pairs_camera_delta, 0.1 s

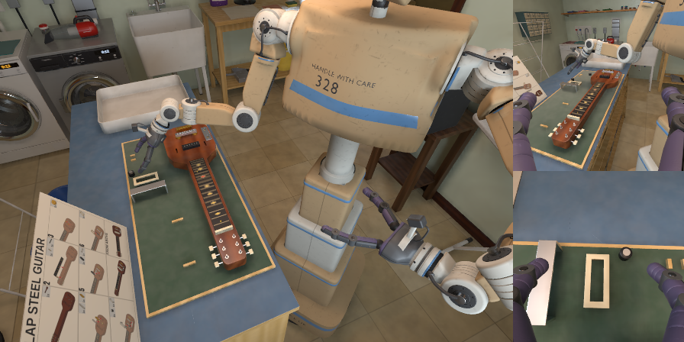R -441 -45 1114, -60 71 37, -38 -66 65, 104, tips 0 -61 146, 0 60 147. L 200 85 638, -67 -47 57, 74 -49 47, 126, tips 0 75 146, 0 -74 147. Base. Camera 888, -1 -70 -71

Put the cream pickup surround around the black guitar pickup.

R: position x=+1 y=+26 z=+27 rotation rx=+0.1 ry=-0.1 rz=+0.2 grip=-15 thumb thumb_x=+0 thumb_y=+5 thumb_z=+0 index index_x=+0 index_y=-11 index_z=+0 | L: position x=+0 y=+0 z=+0 | base forward=+0 left=+0 turn_left=+0.0
